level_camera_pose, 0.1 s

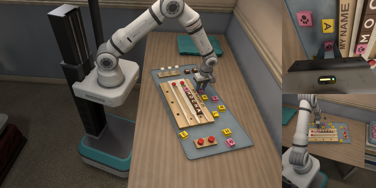R 373 797 828, 0 100 0, -97 0 -24, 27. Base. Camera 826, 0 71 70, 100 -1 0
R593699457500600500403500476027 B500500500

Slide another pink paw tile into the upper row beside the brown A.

R593693454500600500407500464017
